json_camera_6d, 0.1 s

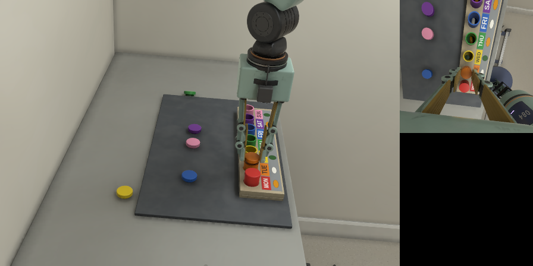R 132 44 1214, -7 84 53, 100 9 -1, 37. Base. Camera 766, 7 -84 -54
{"arm": {"position": [0.132, 0.044, 1.214], "rotation": [0.052, -0.531, 0.846, 0.996, 0.085, -0.008], "gripper": 0.037}, "base": [0.000, 0.000, 0.000]}

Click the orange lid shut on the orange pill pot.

{"arm": {"position": [0.132, 0.047, 1.216], "rotation": [0.052, -0.531, 0.846, 0.996, 0.084, -0.009], "gripper": 0.026}, "base": [0.000, 0.000, 0.000]}
